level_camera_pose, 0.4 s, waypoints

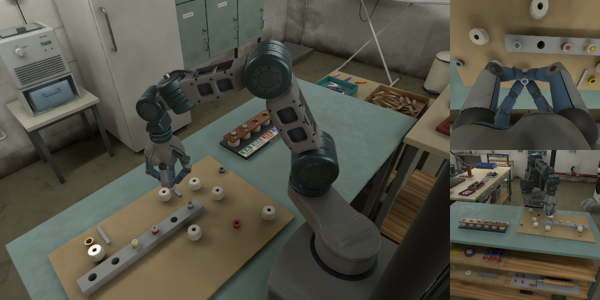R -191 627 629, -1 100 0, -100 -1 -1, 15, tips 0 -18 155, 17 0 154, 0 16 154, -17 0 155. Base. Camera 771, -3 64 77, 100 4 0
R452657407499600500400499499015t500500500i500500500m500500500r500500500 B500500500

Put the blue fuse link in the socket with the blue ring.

R474657438500600500400500499001t500506497i489500495m500490495r511500495
